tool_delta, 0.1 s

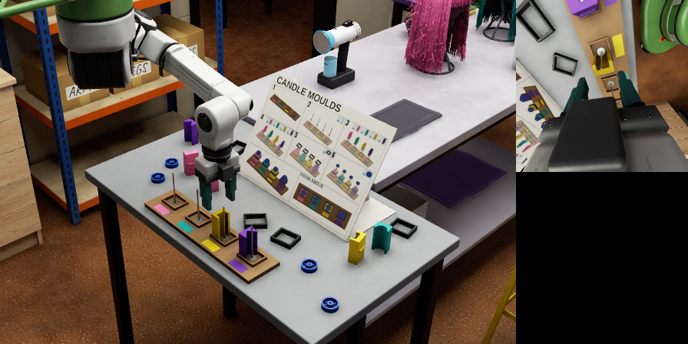R -91 973 1386, 0 100 0, -81 0 -59, 56. Base. Camera 1944, 0 54 84, 100 0 0

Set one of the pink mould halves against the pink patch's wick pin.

R475485485500500528500 B500500500
